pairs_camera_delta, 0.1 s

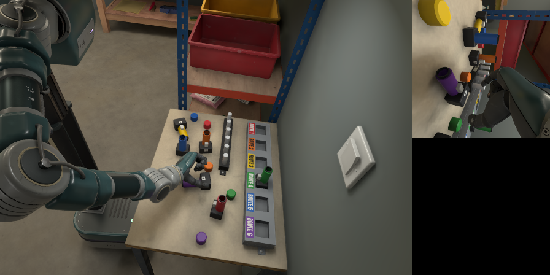R -6 118 843, 75 37 56, -5 -80 59, 46, tips 15 5 124, 15 89 126, 6 43 74, -9 40 66, -21 40 59. Base. Camera 786, 7 -66 -75

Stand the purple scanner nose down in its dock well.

position x=-3 y=+4 z=+5 rotation rx=-3.7 ry=-3.2 rz=-2.9 grip=+1 index index_x=+0 index_y=+0 index_z=+0 middle middle_x=+0 middle_y=+0 middle_z=+0 ring ring_x=+0 ring_y=+0 ring_z=+0 little little_x=+0 little_y=+0 little_z=+0 | base forward=+0 left=+0 turn_left=+0.0
